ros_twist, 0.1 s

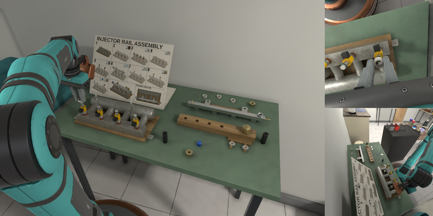R 248 395 126, -1 0 -100, -49 87 0, 20. Camera 50 -420 671, 48 62 -62, 78 -63 -3

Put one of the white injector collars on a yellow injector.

twist: {linear: {x: 0.004, y: -0.003, z: -0.038}, angular: {x: 0.00, y: 0.00, z: 0.00}}
gripper: {position: 0.000}
